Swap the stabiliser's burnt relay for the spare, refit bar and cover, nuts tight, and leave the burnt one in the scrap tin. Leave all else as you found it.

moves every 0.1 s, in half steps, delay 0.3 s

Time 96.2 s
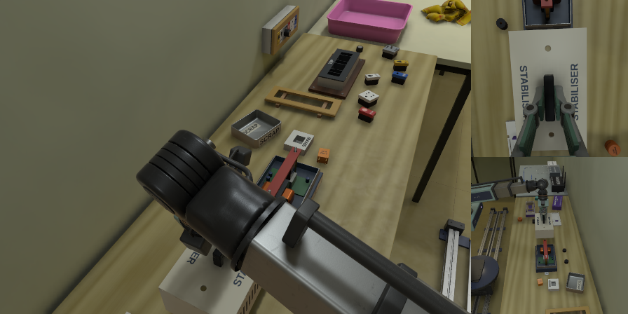C542 R493622335516594530588500453013e503571303

R502530499
hold
R500504500
hold
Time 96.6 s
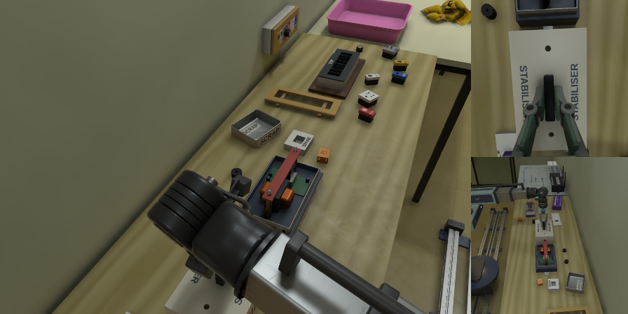C542 R493635335516594530588500453013e503583303

hold
hold
R500502500500500500523
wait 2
R500498500
R500494500
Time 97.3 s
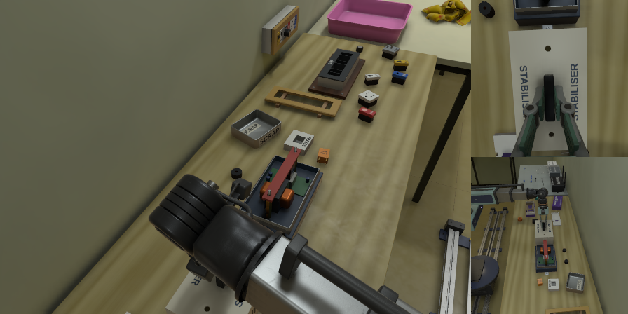C542 R493635335516594530588500453013e503585303

R500478500
R502458503
R508448516495500503500
R518450536490500504500
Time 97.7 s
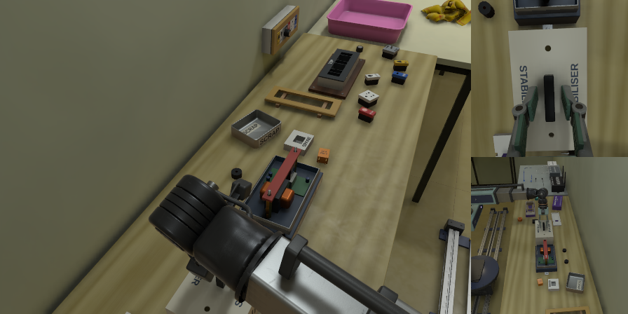C542 R493636335516594530588500453036e503585303

R534462566485500507500
R548472588484500508500
R557480608485500509500
R563482616486500508500
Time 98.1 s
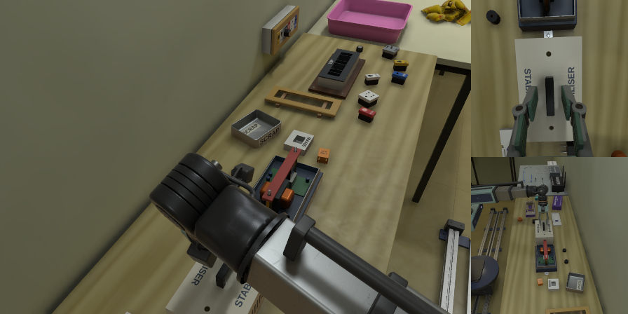C542 R494628337514595528588500453036e505578306

R563484621485500507500
R566486622485500507500
R565486620485500507500
R564488618486500508500
